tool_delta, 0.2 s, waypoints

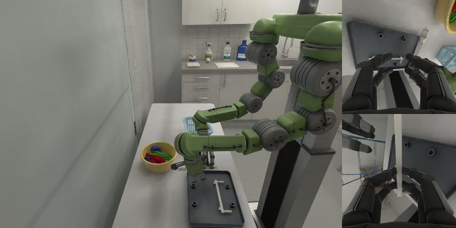R 162 678 757, 5 67 -74, -22 73 64, 5, tips 18 -9 145, 18 11 146, -18 11 146, -18 -10 146. L 100 638 670, 20 91 37, -20 -34 92, 27, tips 18 22 146, 18 -22 147, -18 -22 147, -18 22 147. Base. Camera 821, -1 45 89, 100 2 0

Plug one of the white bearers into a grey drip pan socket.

R499491486531519523495t500535475i500452460m500452460r500546461 L493556507505510525501i500500500m500500500r500500500 B500500500
